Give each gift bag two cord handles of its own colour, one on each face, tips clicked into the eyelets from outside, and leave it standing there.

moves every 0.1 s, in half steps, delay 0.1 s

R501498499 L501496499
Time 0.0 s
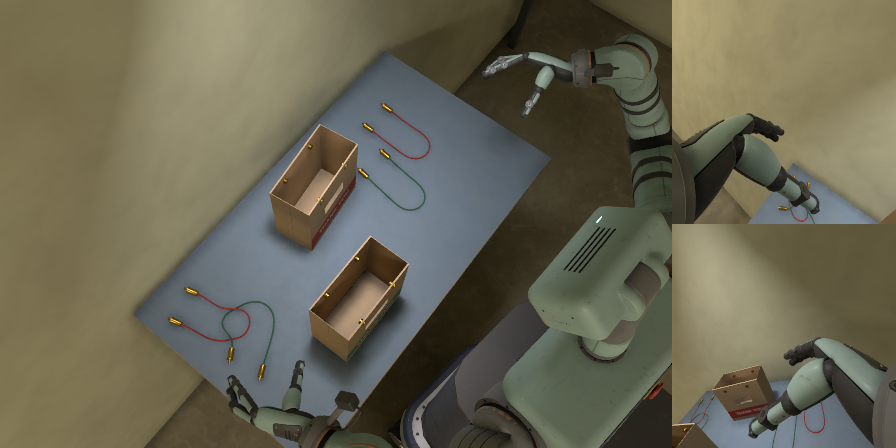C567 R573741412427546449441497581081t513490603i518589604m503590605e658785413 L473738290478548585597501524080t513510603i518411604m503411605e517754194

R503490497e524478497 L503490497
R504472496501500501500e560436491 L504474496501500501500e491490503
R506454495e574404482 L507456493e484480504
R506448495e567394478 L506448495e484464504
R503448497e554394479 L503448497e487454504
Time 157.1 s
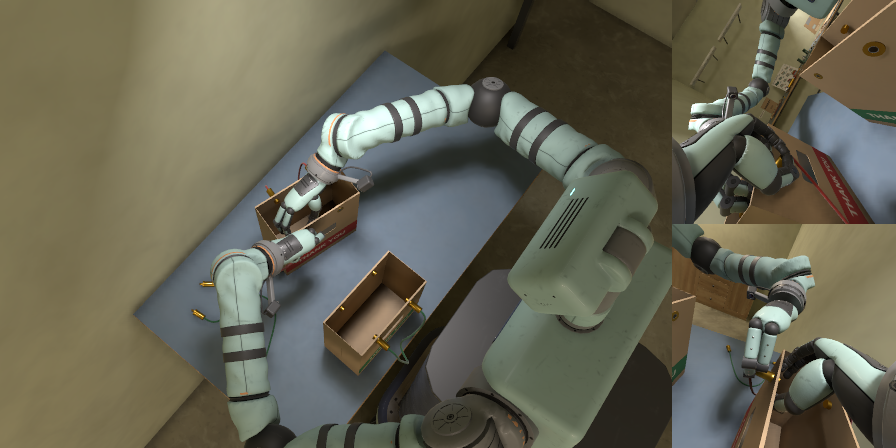C567 R482784366497592461412479457031t510519604i517563605m503562605e571759419 L487787360519591537422537450000t516469590i516458591m506462553e474770265

L494496505
R509502486499498498500t514494500 L495498506
R511502484t515494500 L495498506
Ri503497500
hold
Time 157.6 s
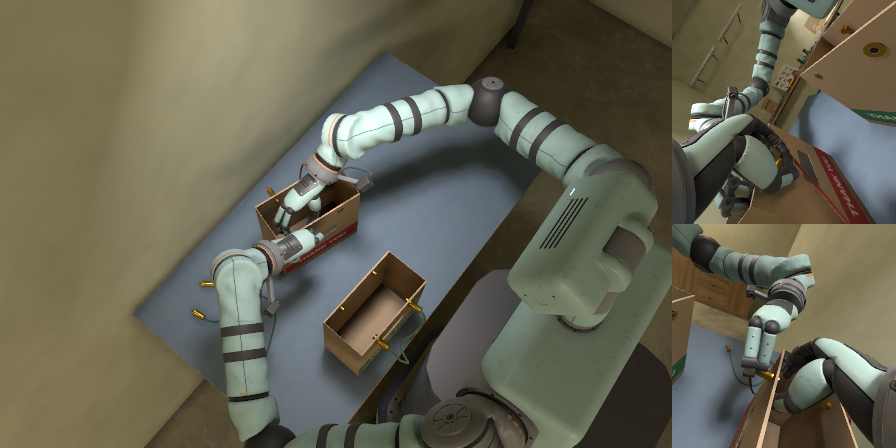C567 R482784366496592461412479458031t511519604i517563605m503562605e571759419 L487787359520591537422537450000t516468590i516458591m506462553e474770264

Rt516493500
R509502486499496498500
R507500490499492498500 L498498504
R505500494499486498500t517493500i503496500 L498498501
R502498496499484498500 L500498500
R503498498499486498500t513494500 L502496499
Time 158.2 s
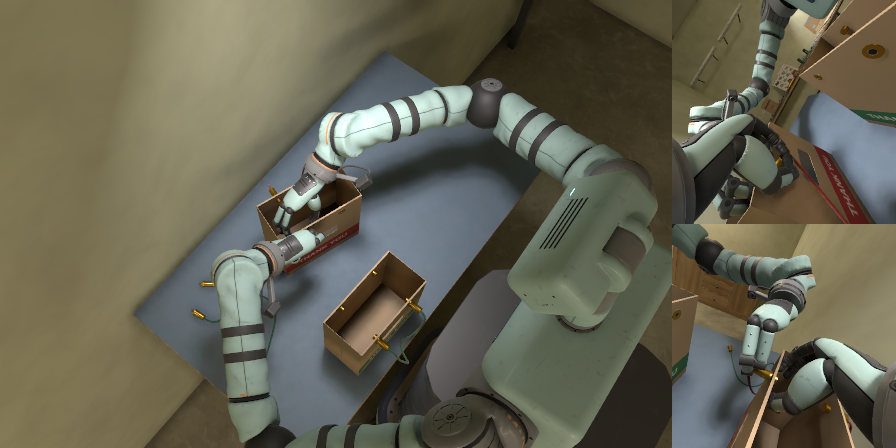C567 R481785367499592461415479452033t516516604i519562605m503562605e570759418 L487787359519591537422537450000t516468590i516457591m506462553e474770264

R504498499499490498500t509496500 L502496499
R504496499499492498500t506498500 L503498500i503511492
Rt503499500i501498500 Lt500492496i501506496m500500502
Rt500500501i501499501 Lt499502499i499495499m500501506
Rt498501501 Lt499508500i498487500
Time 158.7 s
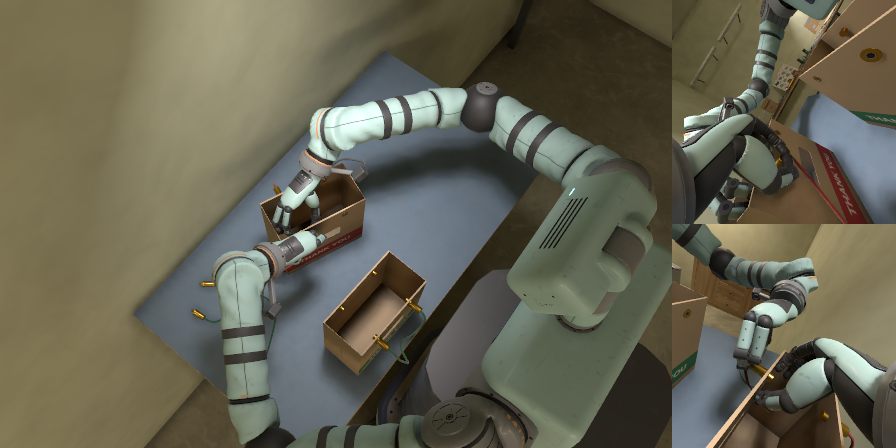C567 R481784367502592460418479447036t523512605i520560605m503561605e568759417 L487787359519591537422537450000t516468590i517457591m506463554e474770263

Rt497503501i501501501 Lt499510501i497486500m500501507
Rt496503500i500501500 Lt499510502i498488501m499500505
Rt493504499i498502499 Lt499504501i499495501
Rt493503499 Lt500501500i500500501
Ri498502499 L502494499i500501500m500500501
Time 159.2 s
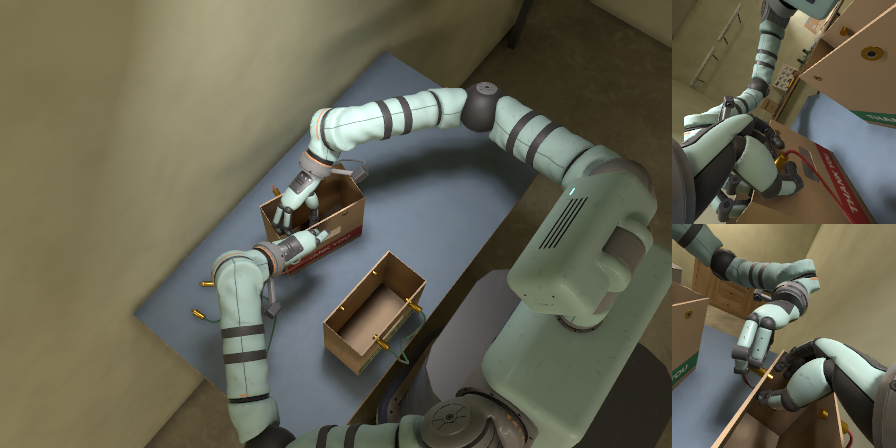C567 R481784367502592460418479447033t517516605i519560606m503562605e568759417 L487787359520591537422537450013t514478591i514442592m505464562e474770264

R501488502i499501500 L503486498
R500478503 L505474494
R500464503 L499462486500498500500i500501500
R501454504 L486456478500492503500
R501454504 L456472468498480507500
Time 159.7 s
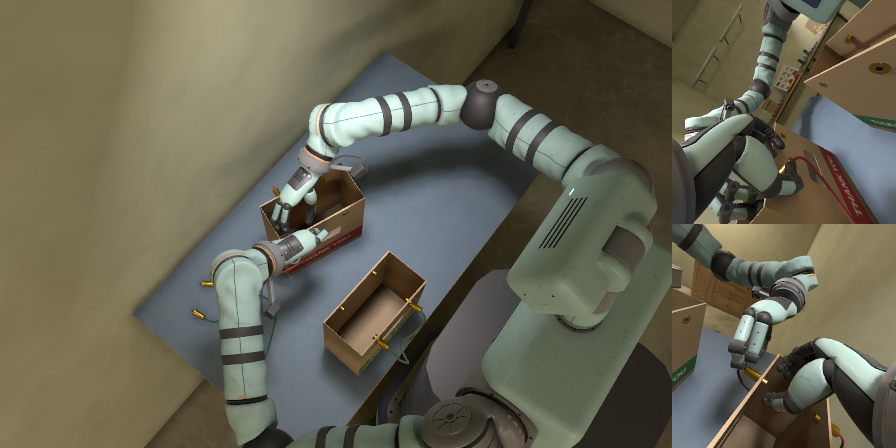C567 R481779368502592460418479447032t513517605i518562605m503562605e567755417 L486781357519591537423537448012t514478591i514443592m505464563e472766261

R500462503 L427496463496470508500
R500478500 L417522470495466506500
L420544481495464506500
R503496500 L428556492495462506500
L436562501494462505500
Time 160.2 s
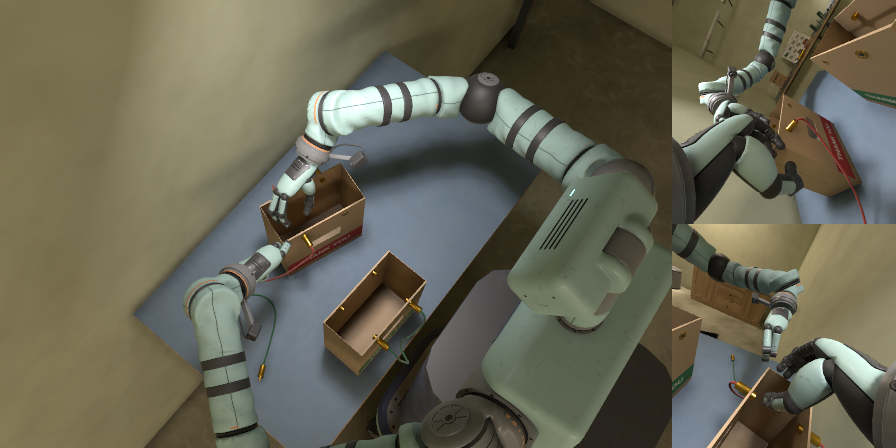C567 R480773368502592460418479447032t513517605i518562605m503562605e567752417 L466786349502593537439530427011t515478591i514444592m505464563e474766251

L442564506492462503500
L443564508492462503500
L443558508489464506500
L443552508488464507500
L445544507483466508500
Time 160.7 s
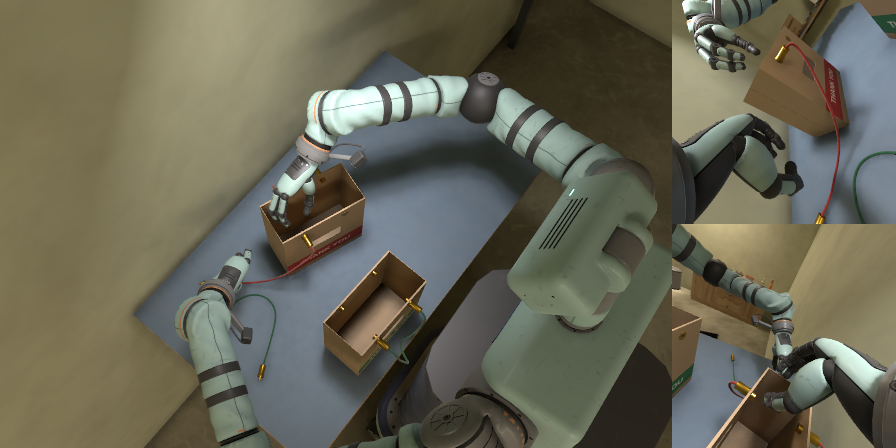C567 R480773368502592460418479447032t513517605i518562605m503562605e567752417 L448804351488596527468522408011t515478591i514444592m505464563e475770253

L446536508480468507500
L446532508479468506500
L448530507478470504500
L462522506482476503500
L478512504490484503500
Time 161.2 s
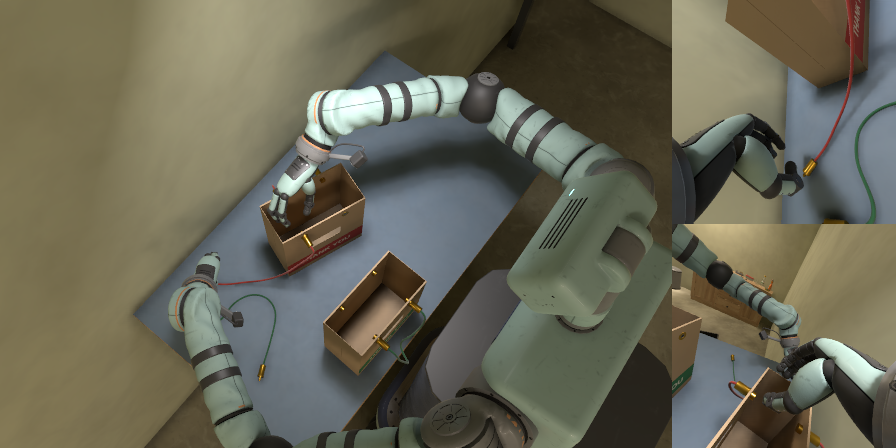C567 R480773368502592460418479447032t513517605i518562605m503562605e567752417 L432814351480598504495503400011t515478591i514444592m505464563e473768263

L491502502
L500498500498498501500
L503496500
hold
L503496500
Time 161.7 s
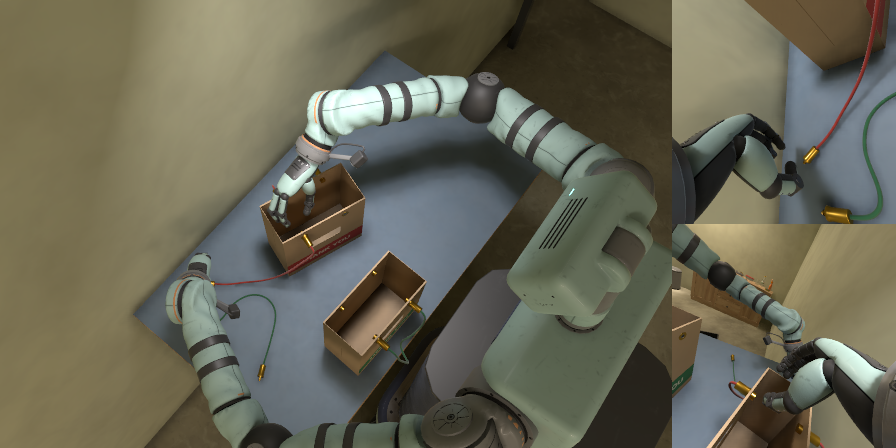C567 R480773368502592460418479447032t513517605i518562605m503562605e567752418 L430816352479598500500500400011t515478591i514444592m505464563e473767265

hold
L506502501
L508512501500502500500
L512530503
L515548506
L515548506
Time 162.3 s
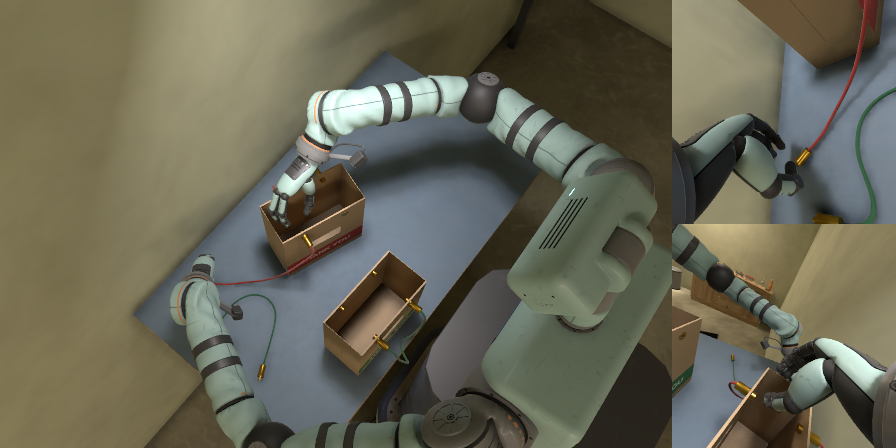C567 R480773368502592460418479447032t513517605i518562605m503562605e567752418 L432824353480598500499500400011t515478591i514444592m505464563e474771266

L511532504500502500500
L506518501
L504508499
L503502498
hold
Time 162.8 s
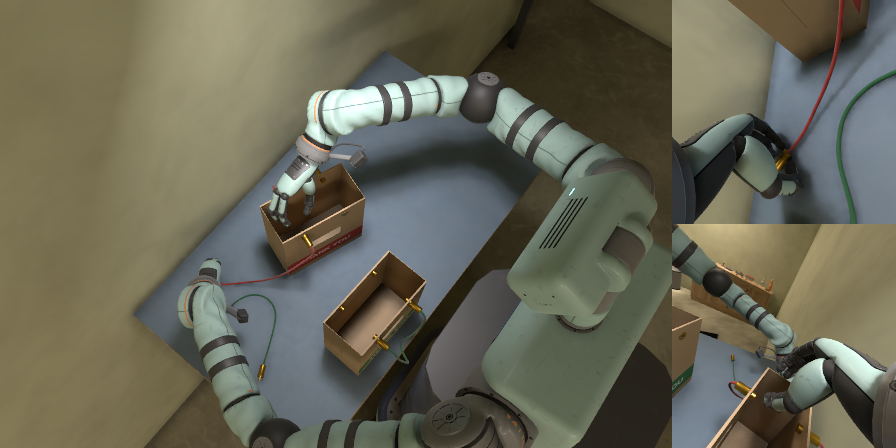C567 R480773368502592460418479447032t513517605i518562605m503562605e567752417 L433828353480598501498500400011t514478591i514444591m505464563e476774267

hold
Lt500498500i500502501
Lt500496500i500504501
L502500499498500501500
Lt500496500i500505500
Li500505500
hold
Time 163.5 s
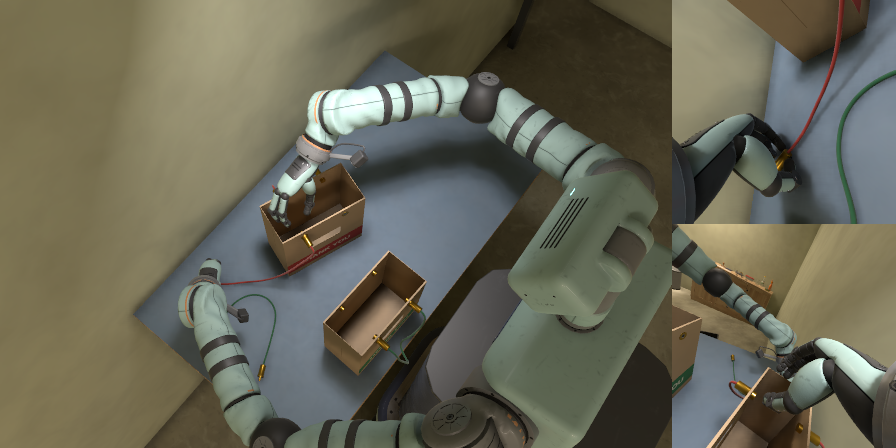C567 R480773368502592460418479447032t513517605i518562605m503562605e567753417 L433828353479598500498500400005t515473591i515448591m505464563e476774267

L503500498t500498500i500504501
Lt500500499i500502499
Lt501493496i502508496m500500498
Lt502486492i503513492m500500497
R506498501502500499500 Lt502485491i503514491
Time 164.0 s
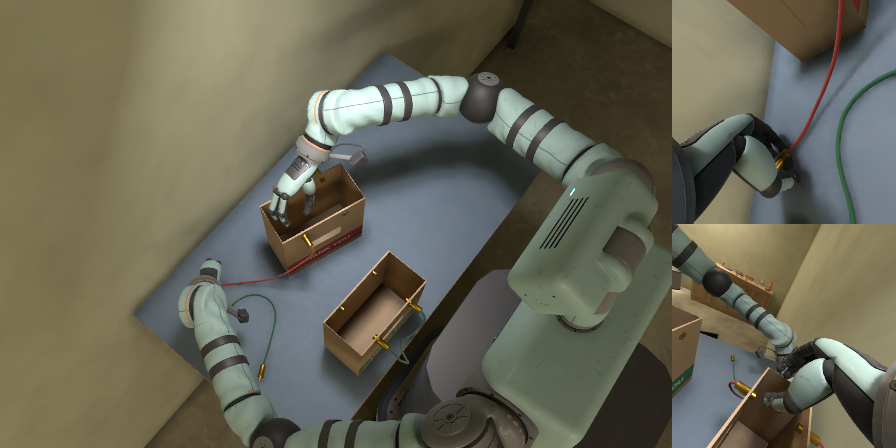C567 R480773368502592460418479447032t513517605i518562605m503562605e567753417 L433828353479598500498500400001t514472589i516452590m505464562e476774267

R518498507503502498500 L502492499t503484492i503515492m500500497
R531496514505506494500 L503482498m500500497
R549496525506512488500 L510470497503502500500t502487494i503513493
R565496533509514486500 L520462493507506500500t501491496i502510494m500500497e493486478
R571498534509514483500 L532458486513512500500t500494498i501507496
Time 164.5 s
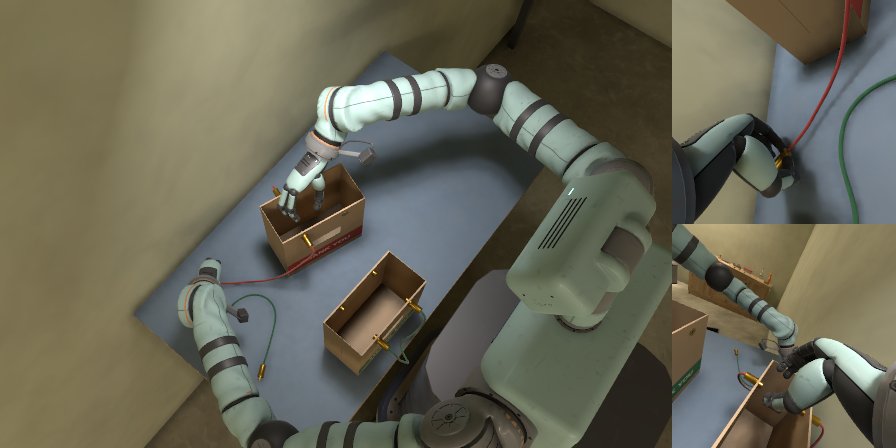C567 R490773374507593465413488452032t513517605i518562605m503562605e575749424 L435823352479598503496502400000t515471589i516452591m505464557e475772264

R567500532508514484500 L545454480517518499500t501493498m500500497
R546504520506510488500 L556454475522522499500t501491496i501509494
R522506509 L563456470526524498500t502489494i502511493m500499498
R507504502500500497500 L564458469526524495500t502487493i503512492
L564456472528526494500t502485492i503514491m500499499
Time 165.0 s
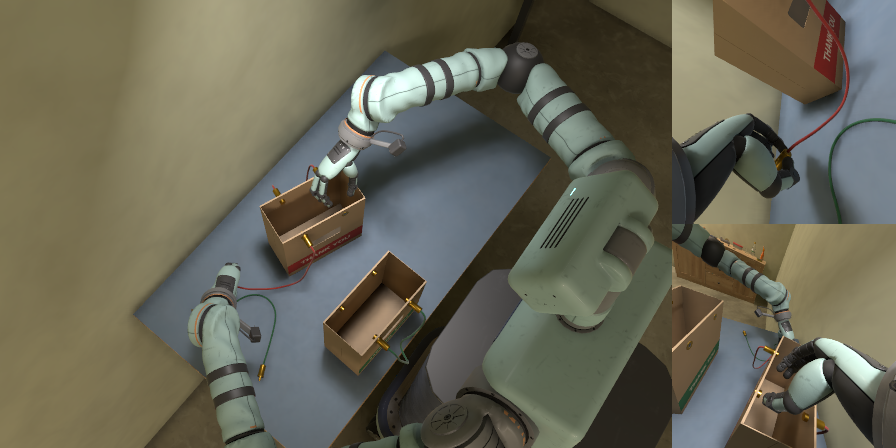C567 R500774379512594468409498459032t513517605i518562605m503562605e583746429 L448813347482595524479520404001t514471589i516452591m505463554e477772246

R503498500 L567456472527526492500t503484492i502515490
L571456474524528492500
L578452481521530491500
L586450487516532491500
L592452498508534494500
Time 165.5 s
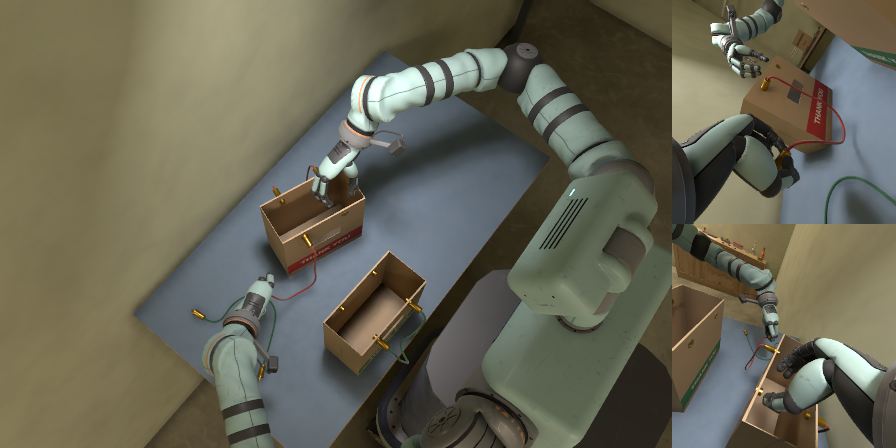C567 R500775379513594468409498459032t513517605i518562605m503562605e583746429 L468801341498588547458542419001t515471589i516452591m505462553e483774235

L594454509500534497500
L595456519496534498500
L593456530494534499500
L588458546496534501500
L579460561497532502500
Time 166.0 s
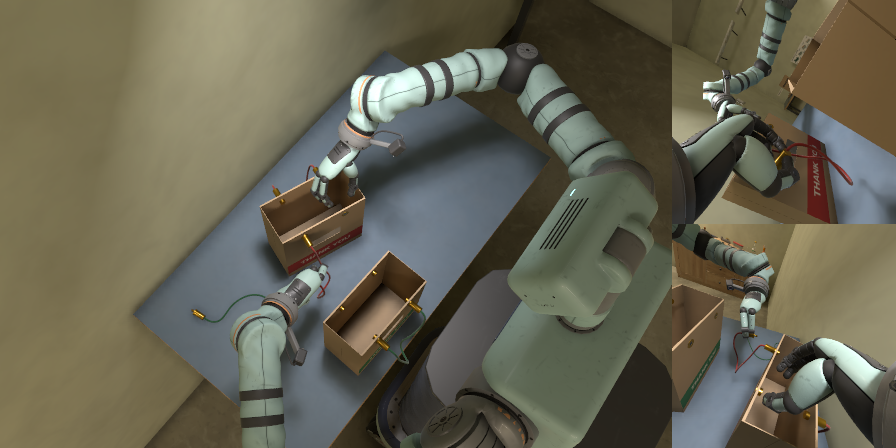C567 R500775379513594468409498459032t513517605i518562605m503562605e583746429 L493790346513589544436542435001t515471589i516452591m505462553e477770245

L570468575497530502500
L559478581495526504500
L543490570498520504500
L524502552500514503500
L509510531
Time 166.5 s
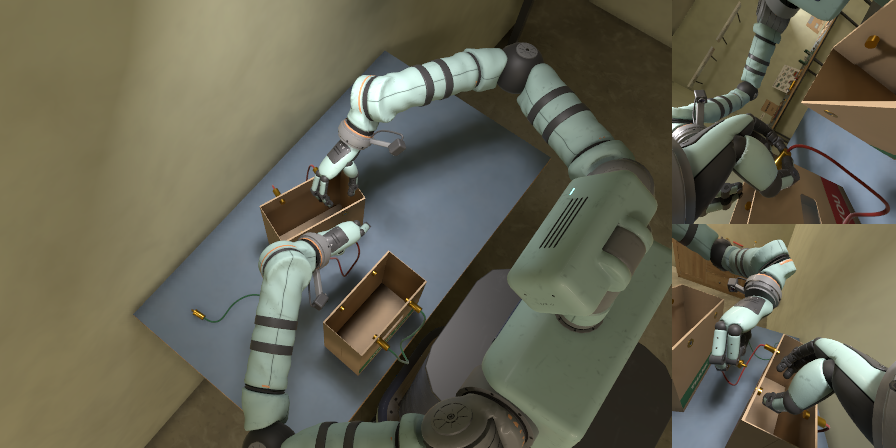C567 R500775379513594468409498458032t513517605i518562605m503562605e583746429 L508785365520591537421538451001t515471589i516452591m505462553e474769271

L500512513
L497506502t502487494i503514491
Lt501491497i502510494m500499499
L502498499t501495499i501507496
Lt501495498m500500499
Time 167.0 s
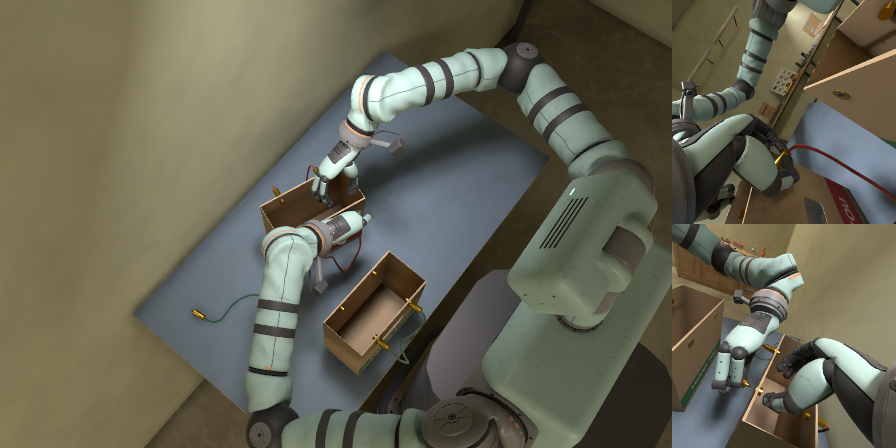C567 R500775379512594468409498459032t513517605i518562605m503562605e583746429 L508787368521591537421537452001t515471590i515452591m505462553e474771273

hold
Lt501493497
hold
hold
hold
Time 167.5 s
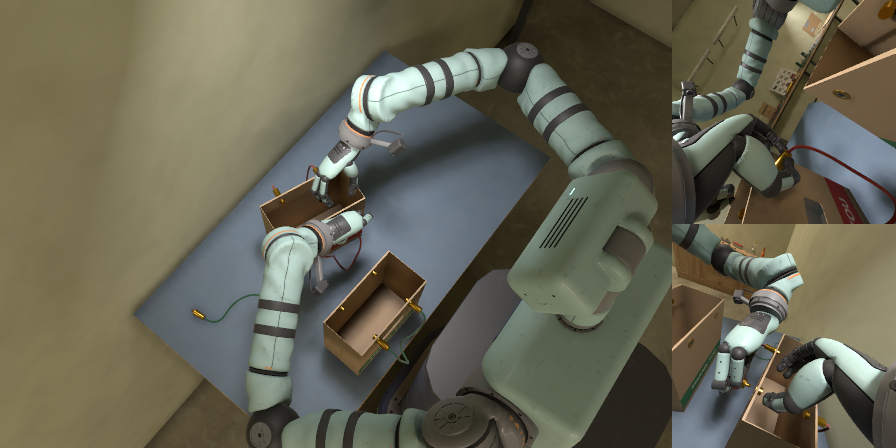C567 R500775379513594468409498459032t513517605i518562605m503562605e583746429 L508787368521591537421537452002t515472590i515452591m505462552e474771273

hold
hold
hold
R503506498 L502496499496502498500
R502516496 L500496500493504498500
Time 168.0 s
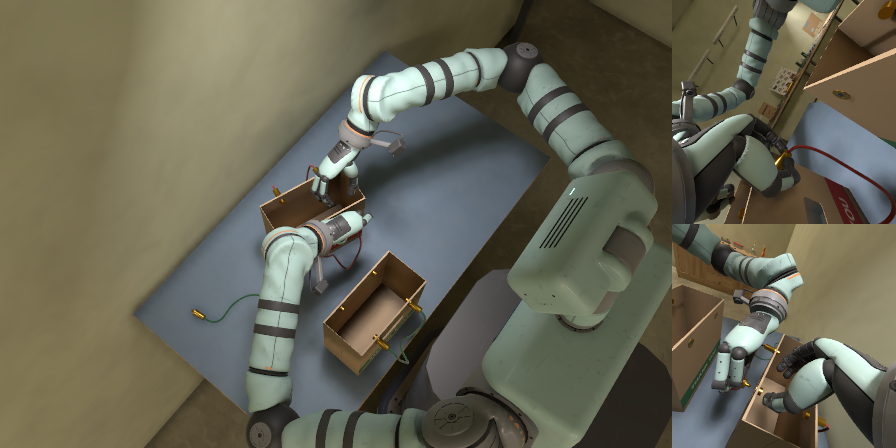C567 R500775379512594468409498459032t513517605i518562605m503562605e583746429 L508787368521591536421537452002t515472590i515452591m505462552e474770273

R502526496 L500496503492504496500
R505532496 L500496503494502495500
R505530496 L498498501495500496500
R505522494 L501496502
R505512494 L501496502
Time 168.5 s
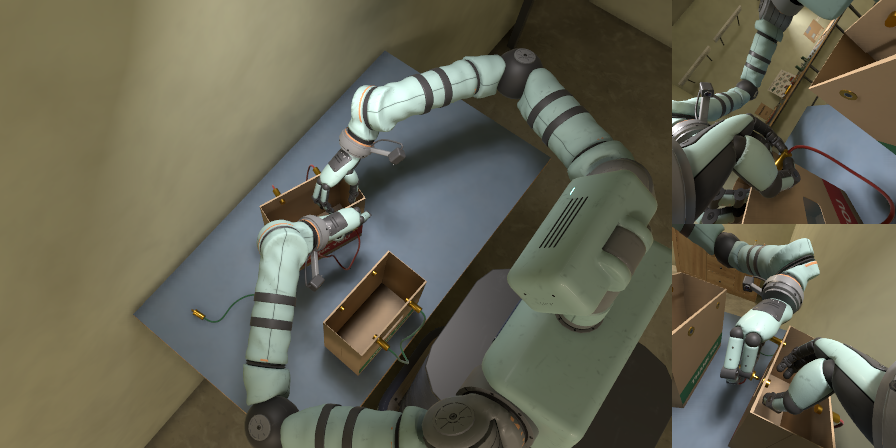C567 R501783378513594468409498458032t513517605i518562605m503562605e584751429 L508787369525592530421537451002t515472590i515452591m505462552e474769276

R505504494 L501496502500502500500
R505500494 L500498503
R504498495 L498498504500500500500
hold
L498496504
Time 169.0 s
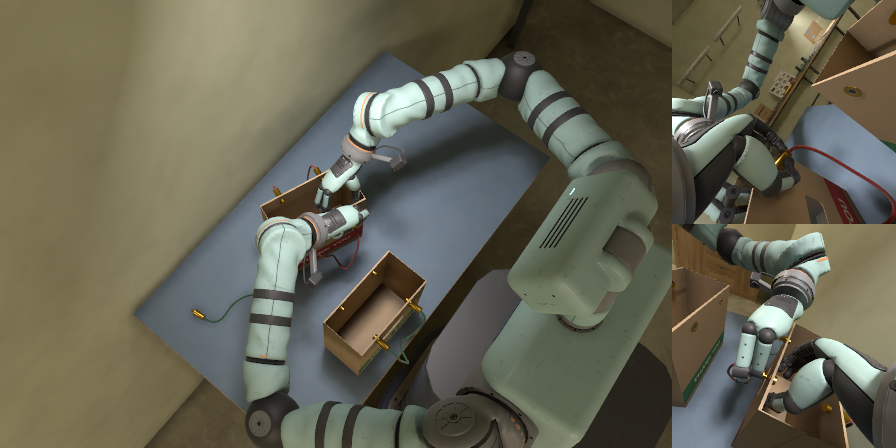C567 R502784377512594468409498459032t513517605i518562605m503562605e584752429 L507787370525592530421537452002t515472590i515453591m505462552e474769277

R502498496 L498498504500504500500
R504498495 L498498504500510500500t501492496i502508495m500500501
R505498494 L496498505500512500500t501490495i502509494
L496498508500512500500t500488494i502510493
R505500494 L496498508500512500500t500487494i502512493
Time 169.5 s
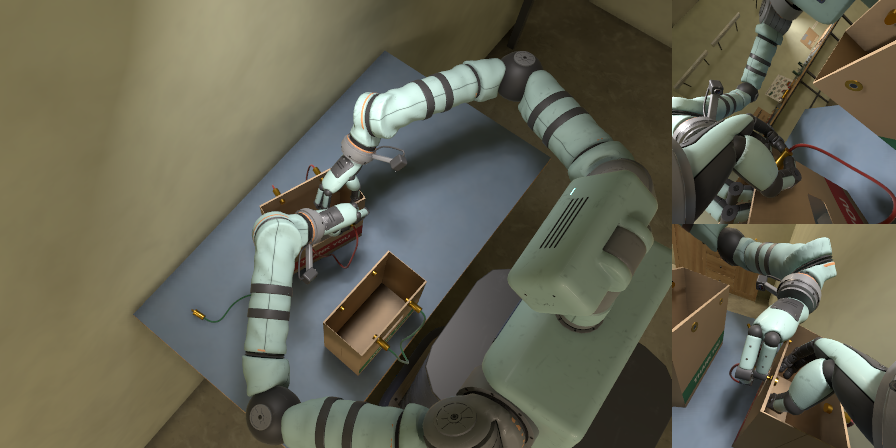C567 R502784377512594469409498459032t511517604i517562605m503562605e584751429 L506787371528592528418538458002t517472590i516453590m505462553e475768281

R506500491t503500500 L493498508501512502500t500485493i502513492
L495498506501510502500t500484491i502515490
R506502488t505499500 L495496506500510500500
Rt506499500 L494496505498516501500
Rt507499500 L492498503498518501500t498485492
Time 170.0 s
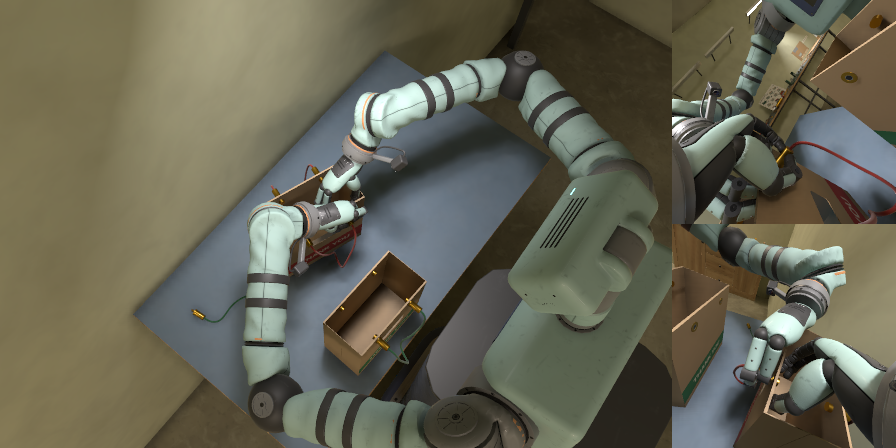C567 R502784377512594469409498459032t509518604i516562605m503562605e585751429 L506787372530592525413538467001t518471589i516452590m505462553e475767285

R506502488t508499500 L496500505500506500500
R508502487i503499500 L499500508500492500500t499485491i503515491
Rt509499501 L500498507499486498500
Rt510499501 L500494507499486498500
R508502487t510499501i503499500 L499494506500500500500
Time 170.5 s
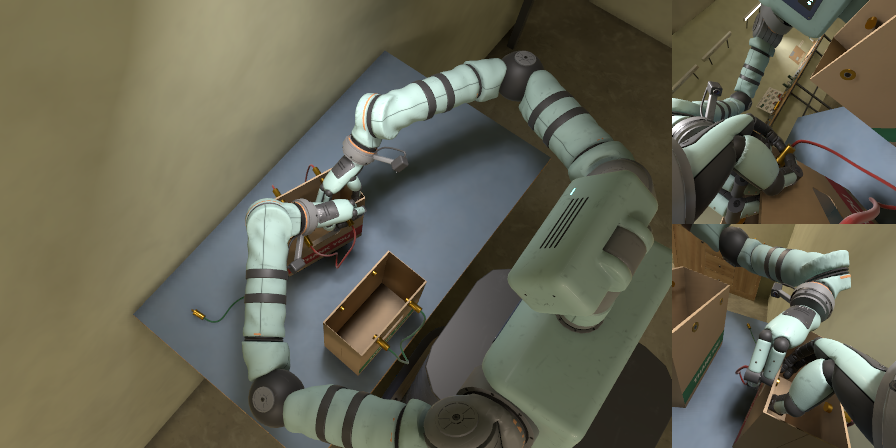C567 R502784377512594469409498459032t510517604i516562605m503562605e585751429 L506787373529592526414538465001t519470589i515452591m505462553e475767284

Ri503499500 L495494504498512501500
Rt511499501i504499501 L495494504497512500500
L496498505
hold
Rt510498500i504498500
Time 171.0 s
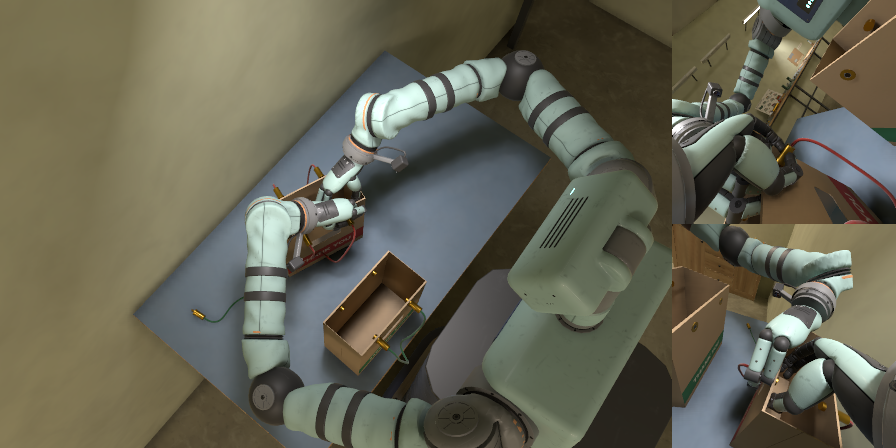C567 R502784377511594469409498459032t512518605i517562606m503562605e585751429 L505787373531592525412537470001t519470589i515452591m506462553e475767286

hold
hold
Rt510498500i504498500
hold
hold
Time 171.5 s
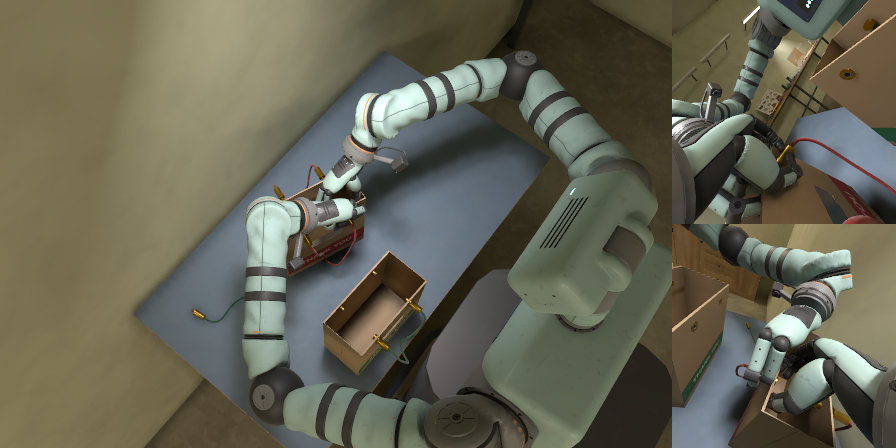C567 R502784377511594469409498460032t513517604i517562605m503562605e585751429 L505787373530592525412537470000t519470589i515452591m506462553e475767286

Ri504498500
hold
hold
hold
hold
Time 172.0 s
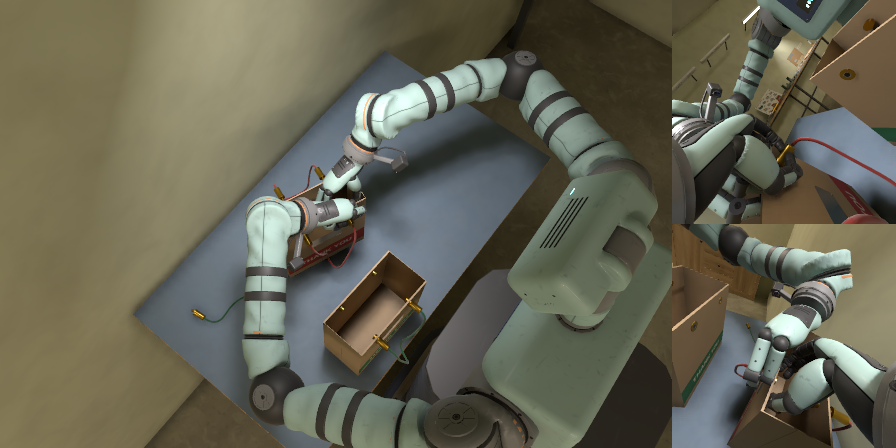C567 R502784377511594469409498460032t513517604i518562605m503562605e585751429 L505787373530592525412537470000t519470589i515452591m506462553e475767286

hold
hold
hold
hold
hold
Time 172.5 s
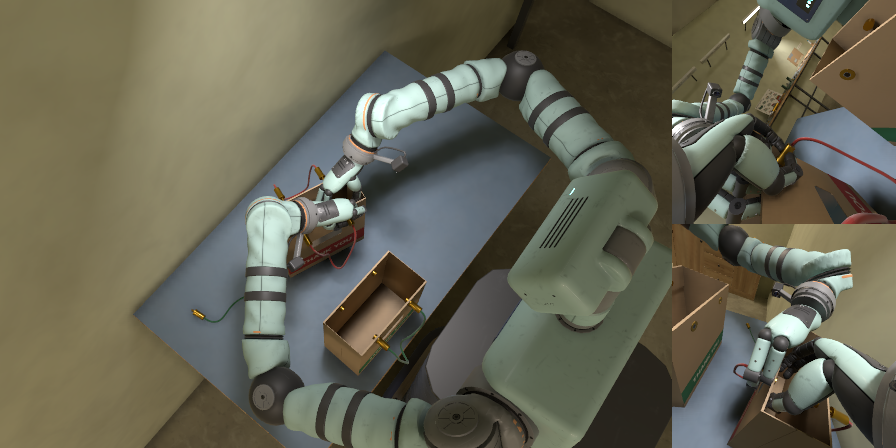C567 R502784377511594469409498460032t513517604i518562605m503562605e585751429 L505787373530592525412537470000t519470589i515452591m506462553e475767286

hold
hold
Rt509499500
Ri503498500
hold
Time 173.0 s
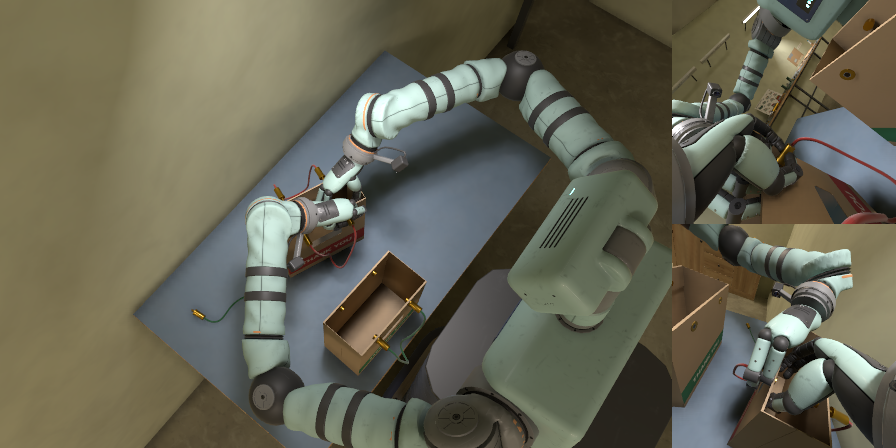C567 R502784377511594469409498460032t513517604i518562605m503562605e585751429 L505787373530592525412537470000t519470589i515452591m506462553e475767286

hold
hold
Rt508499500
hold
hold
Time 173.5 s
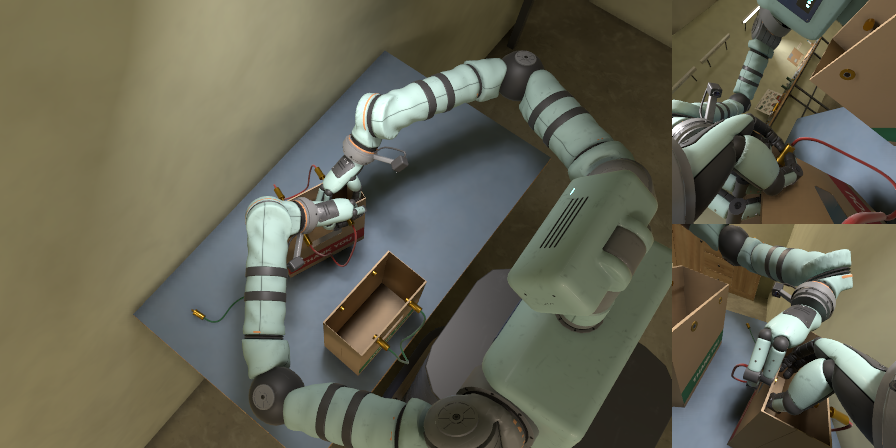C567 R502784377511594469409498460032t513517604i518562605m503562605e585751429 L505787373530592525412537470000t519470589i515452591m506462553e475767286

hold
hold
R506500488498494497500 L498496501499492498500
R504500492498492497500 L500496500499484498500t498489494i502512493
R502498496499492498500 L500498497497482500500t499496498i501505498
R502496499500492500500 L502498496497482500500t500501500i499500500
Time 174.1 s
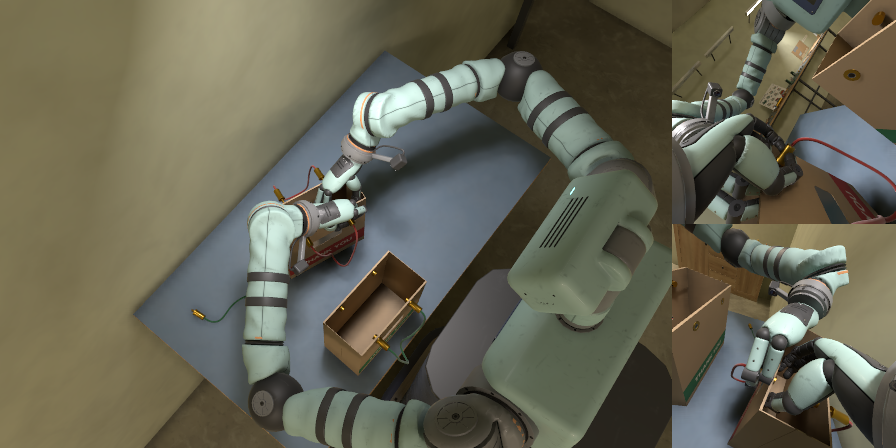C567 R502785377513594469410498456033t515517604i520562605m503562605e584752428 L506787373528592527415537462001t519471589i517452591m505462553e475768283

R502496499500492500500t505499500 L500498497499486498500i499499500
R503496500t503499500i500498500 L502498499499492498500i499500500
Rt501500500 L502498499499496498500t500500499i500500499
Ri499499500 Lt500503499i499497499
Rt499500500i498501500 Lt498507501i499493499m500500502
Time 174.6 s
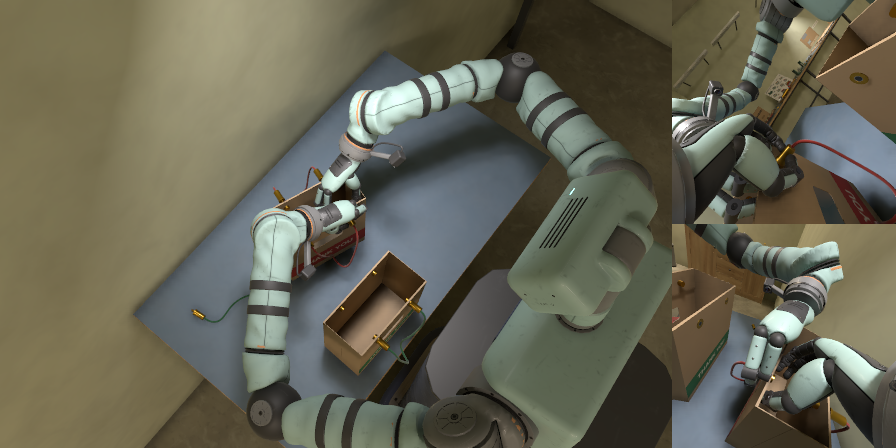C567 R502784378514594469412498453032t518517604i520560605m503562605e583752428 L506787372527592529419537455005t519473589i515450591m505462553e475768281

Rt498500500 Lt496508502i499492500m500501506
Rt498500500 Lt496503501i499496500
Rt498500500i499501500 L503498498m500501509
Rt497500500 L507498490m500500508
L514500482i500501500m500500506e496498485
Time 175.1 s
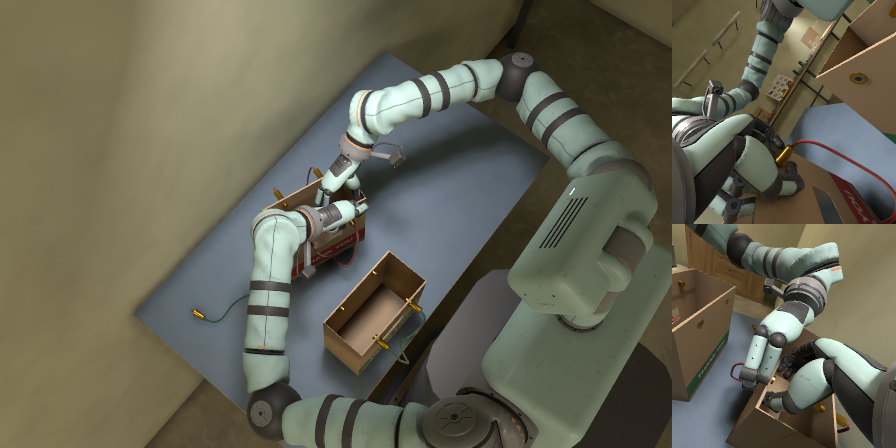C567 R502784378514594469412498453032t515517604i518561605m503562605e583752428 L506787372527592528419538455012t515478590i514443591m505464563e475769280

L516500478m500500501
L514500479
L509500486m500500498
L505498494500500500500
Lm500500499
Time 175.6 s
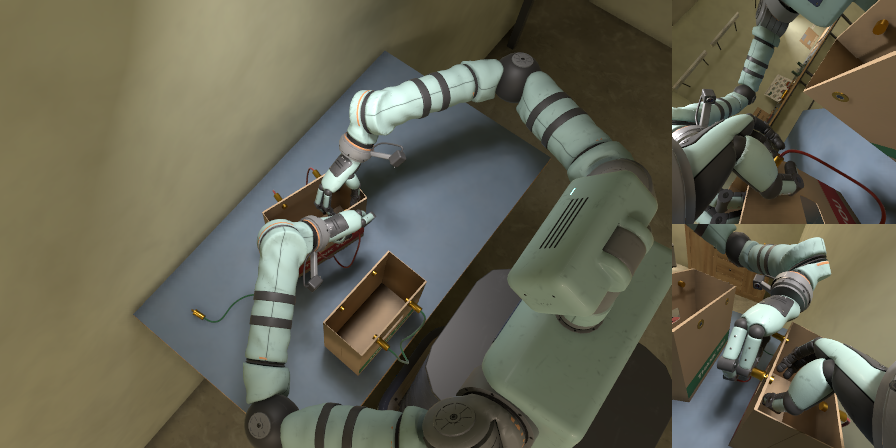C567 R502784377514594469412498453032t513517604i518561605m503562605e583752428 L509788368527592529419537455011t515478590i514444591m505463563e474769276

hold
hold
hold
hold
hold
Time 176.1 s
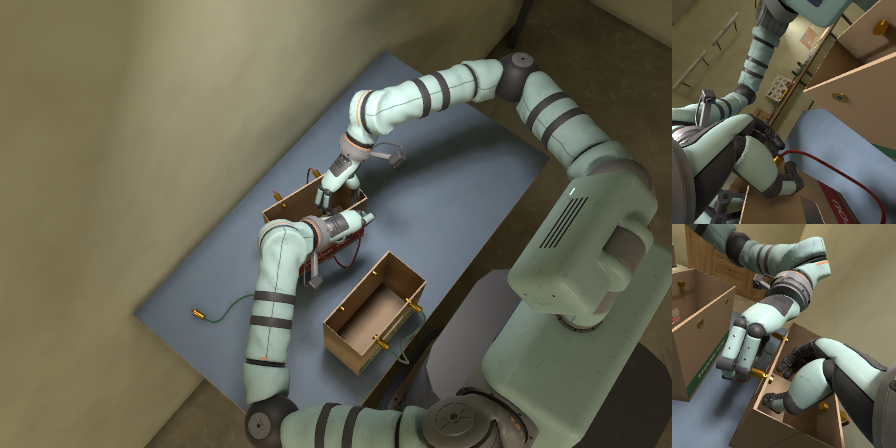C567 R502784378514594469412498453032t513517604i518561605m503562605e583752428 L509788368527592529419537455011t515478590i514444591m505464563e474769276

hold
hold
hold
hold
hold
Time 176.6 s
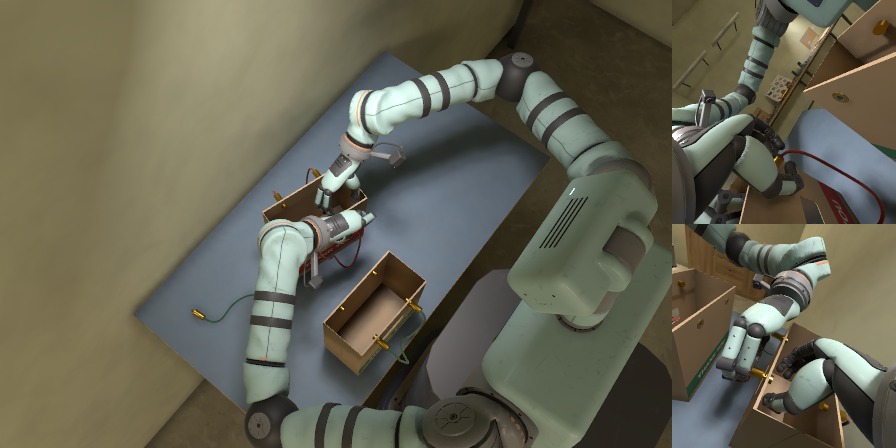C567 R502784378514594469412498453032t513517604i518561605m503562605e583752428 L509788368527592529419537455011t515478590i514444591m505464563e474769276

hold
R502496496 L503496500504492502500
R505496494 L506494501508486504500
R507498492 L507494500509484506500
R507498492 L504494499509484506500
hold
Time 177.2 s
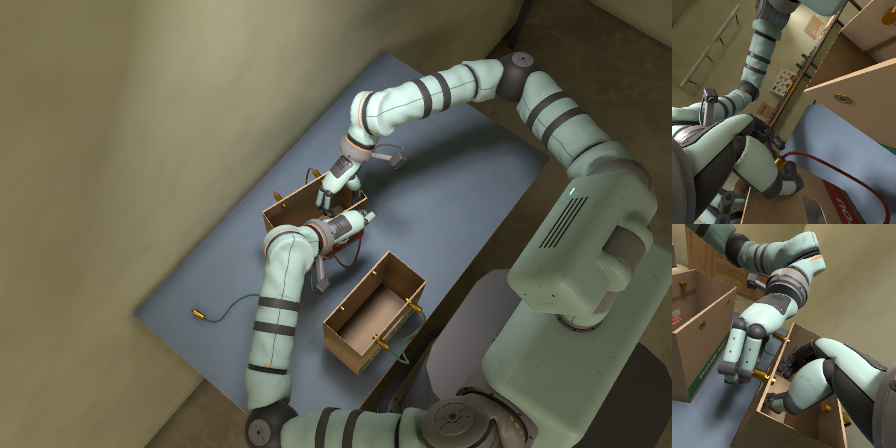C567 R502784376514594469412498453032t513517604i518561605m503562605e584752428 L509787368520591537423538448011t515478590i514444591m505464563e474770272

hold
hold
Lt500495500i501504500
L503498498
Li501504500
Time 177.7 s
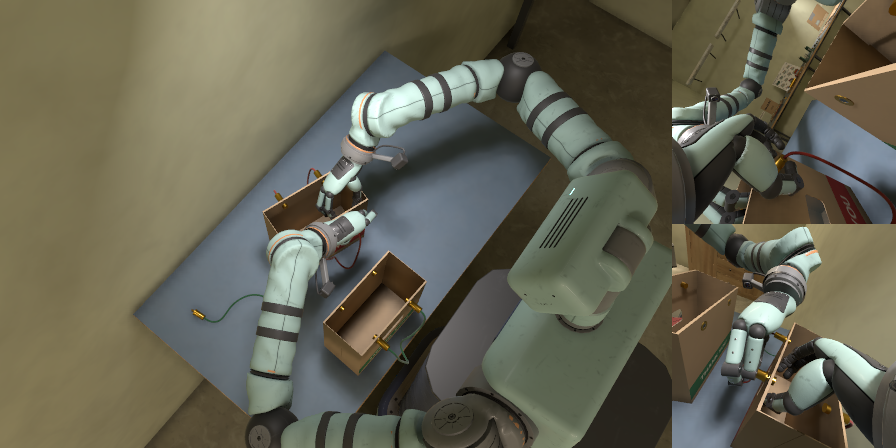C567 R503784376514594469412498453032t513517604i518561605m503562605e584752428 L509787368519591538423538448009t515476590i515445591m505464563e474770271

Li500504500
Li500504500
Lt500499500i500504500
Lt500498500i501504500
Lt500497500i501504500
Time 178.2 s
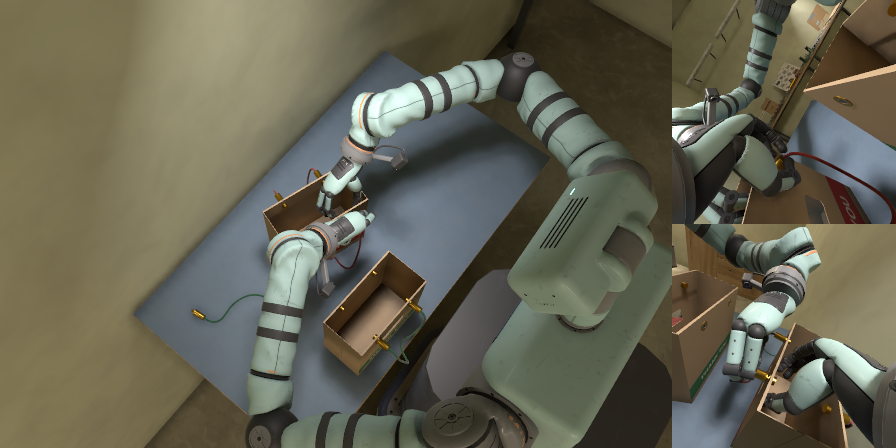C567 R503784376514594469412498453032t513517604i518561605m503562605e584752428 L509787368519591538423538448002t515472590i515451591m505464563e474770271

Lt500497500i501504500
Lt500496500i500504500
Lt500496500i500504500
Lt500496500i500504499
Lt500501500i501505499
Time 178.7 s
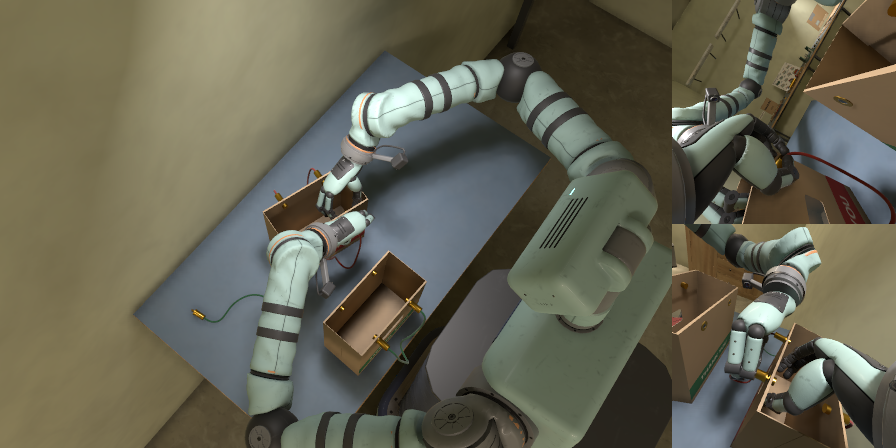C567 R503784376514594469412498453032t513517604i518561605m503562605e584752428 L509787368519591538423538448000t515469591i516456592m505464563e474770271

Lt500499499i500501499
Lt500495497i501505497m500500499
Lt501492496i501506496m500500497
L501498502t500493497
R503496498 L500498503m500500497
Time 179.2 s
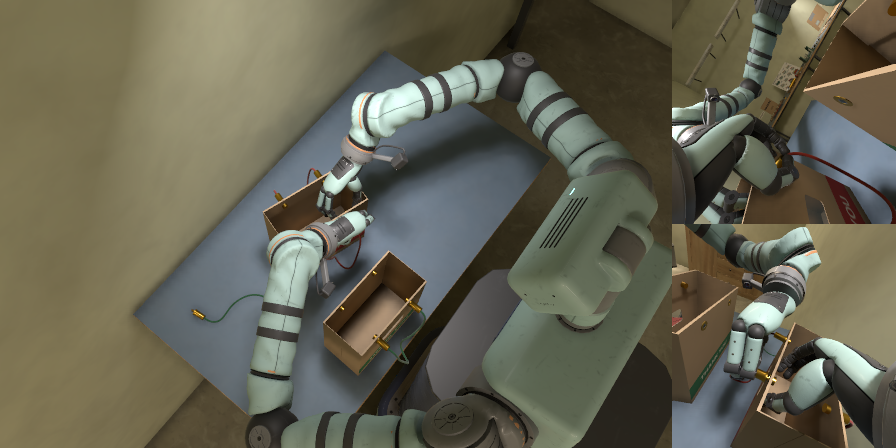C567 R503784376514594469412498453032t513517604i518561605m503562605e584752428 L509787368519591538423538448000t516469591i517457592m505464560e474770271

L500496503m500500497
R504498495 L500496503
L498496504t500492496i500507496m500500497
L495496506t500491496i500508495
R505500494 L495496506t500490495i500509494m500500497
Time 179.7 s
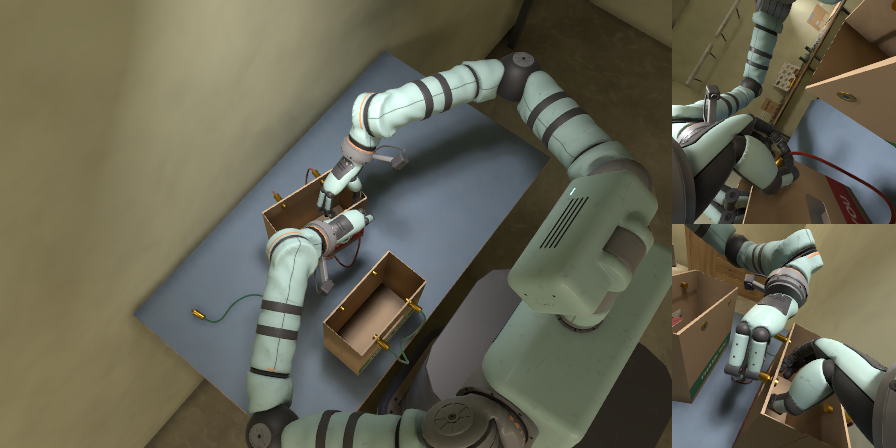C567 R503784376514594469411498454032t510517604i517561605m503562605e584752428 L509787369519591537423538448000t516468591i517457592m505463556e474770272

Rt504500500 L495494506t500489494i501510493
R507502490 L495494506t500488493i501511493m500500498
Rt506500501i502500500 L496496508i502511493m500499498
R507502490t507499501 L495496506t500488493
L492496503
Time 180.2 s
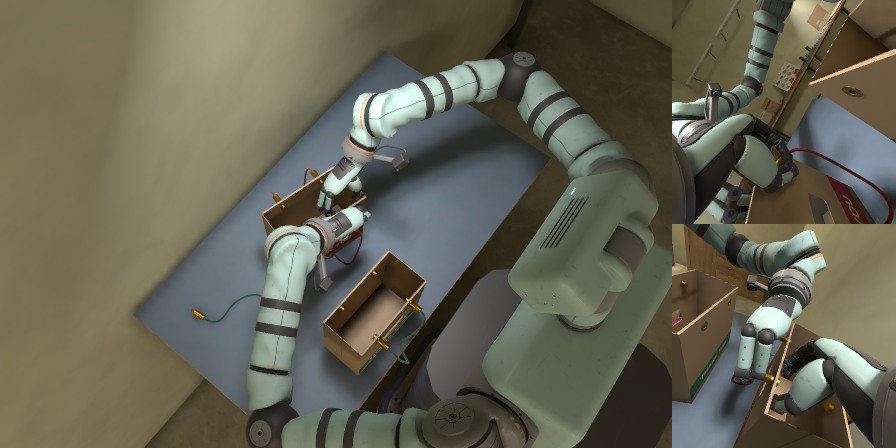C567 R503784376514594469411498454031t509519604i516563605m503562605e584752428 L508787370519591537423538448000t517466589i516459590m505463553e474770273

R506502488t508497501
R508502487t509496501i503497500 L494498505
Rt510496501 L496498508
Rt511495501i503496500
Rt512495501 L496496508
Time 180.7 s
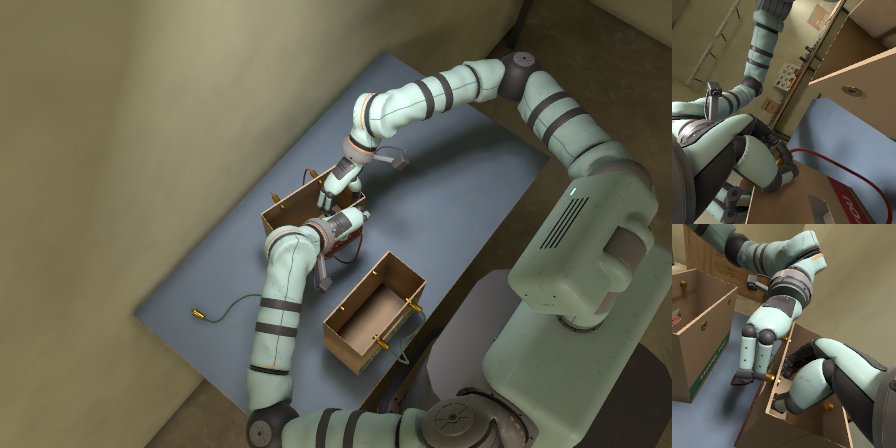C567 R503784376514594470411498454031t509519604i516563605m503562605e584752428 L508787370519591538423538448000t517466589i516459590m505463553e474770273

Rt513495501 L493494508
Ri504496500
Rt514495500 L492496506
Rt515495500
Rt516494500i504495499
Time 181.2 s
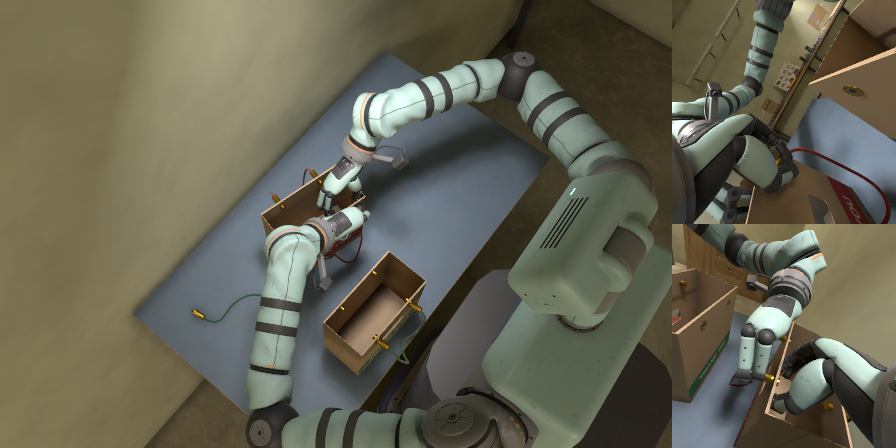C567 R503784376514594470411498454031t509519604i517563606m503562605e584752428 L508787370519591538423538448000t517466589i516459590m505463553e474770273

hold
R511502484t517494501
hold
R512502486t517494501 L492496509500498500500
R512500489t518494500 L491496512
